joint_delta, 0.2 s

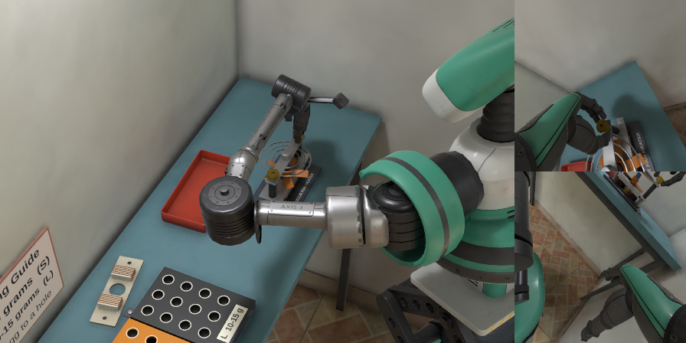R joints -41 42 3 136 43 -45 -25, 262 -200 693, 0 0 -100, 70 71 0, 96, tips 15 -12 123, 21 106 124, 4 106 125, -12 107 122, -28 104 102. L joints 87 52 -80 114 71 -60 21, 506 82 918, 0 1 -100, -73 68 1, 26, tips 14 -26 124, 24 -67 125, 6 -67 125, -10 -41 60, -21 -40 54. Torso joints 216. Base. Camera -554 938 2123, 59 -41 -70, -57 -82 0

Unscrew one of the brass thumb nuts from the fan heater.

R499500502502500499501500t500500500m500500500r500500500l500500500 L500488511413714516137501t500499500i500500500m500500500r500501503l500500502 T499 B500500500
